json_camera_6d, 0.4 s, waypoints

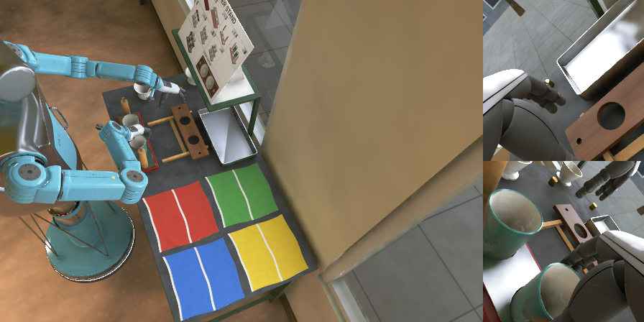R -449 -82 1621, -11 50 86, 67 -61 43, 87, tips 15 -4 124, 21 97 126, 4 97 125. L -314 -265 1702, -10 50 86, -91 30 -28, 90, tips 15 6 125, 22 -100 126, 4 -99 125. Base. Camera 1500, 10 -50 -86
{"right": {"position": [-0.449, -0.082, 1.621], "rotation": [-0.738, -0.619, 0.268, 0.666, -0.607, 0.433], "gripper": 0.087, "thumb": [0.015, -0.004, 0.124], "index": [0.021, 0.097, 0.126], "middle": [0.004, 0.097, 0.125]}, "left": {"position": [-0.314, -0.265, 1.702], "rotation": [0.399, 0.814, -0.422, -0.911, 0.301, -0.282], "gripper": 0.090, "thumb": [0.015, 0.006, 0.125], "index": [0.022, -0.100, 0.126], "middle": [0.004, -0.099, 0.125]}, "base": [0.000, 0.000, 0.000]}

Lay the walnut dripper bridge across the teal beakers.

{"right": {"position": [-0.434, -0.124, 1.532], "rotation": [-0.733, -0.624, 0.271, 0.672, -0.603, 0.430], "gripper": 0.087, "thumb": [0.015, -0.004, 0.124], "index": [0.021, 0.098, 0.126], "middle": [0.004, 0.097, 0.125]}, "left": {"position": [-0.314, -0.265, 1.702], "rotation": [0.399, 0.814, -0.422, -0.911, 0.301, -0.282], "gripper": 0.090, "thumb": [0.015, 0.006, 0.125], "index": [0.021, -0.100, 0.126], "middle": [0.004, -0.099, 0.125]}, "base": [0.000, 0.000, 0.000]}
